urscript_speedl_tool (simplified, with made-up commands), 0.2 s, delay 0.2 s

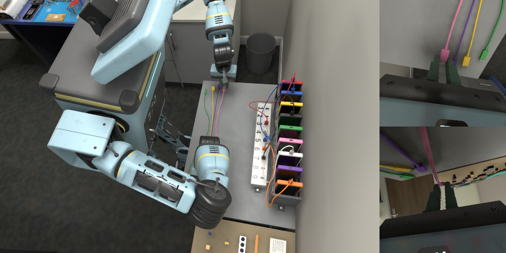R -100 975 215, -16 56 -81, 98 -1 -21, 11. L 10 990 751, 0 100 -3, -98 0 21, 14. Base. Camera 1025, -14 87 48, 99 16 0

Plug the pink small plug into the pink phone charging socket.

right: speedl(in_tool([-0.037, 0.078, -0.178, 0.03, 0.68, 0.00]), a=5)
right: rq_move(254)
left: speedl(in_tool([0.073, -0.020, -0.122, 0.01, 0.36, 0.00]), a=5)
left: rq_move(254)
set_base([0.000, 0.000, 0.00])
